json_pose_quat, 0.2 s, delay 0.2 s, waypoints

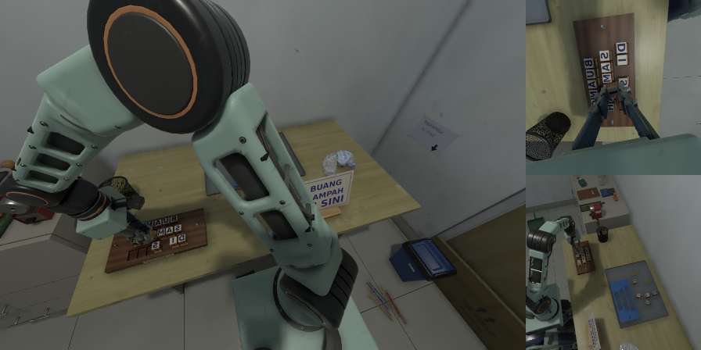R 292 391 96, 7 -9 -99, -98 -18 -5, 21. Base. Camera -5 114 602, 63 -18 -76, -28 -96 0
{"arm": {"position": [0.292, 0.391, 0.096], "rotation": [0.010, 0.767, -0.639, 0.055], "gripper": 0.021}, "base": [0.000, 0.000, 0.000]}

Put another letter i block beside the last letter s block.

{"arm": {"position": [0.270, 0.410, 0.094], "rotation": [0.008, 0.715, -0.697, 0.058], "gripper": 0.000}, "base": [0.000, -0.001, 0.000]}
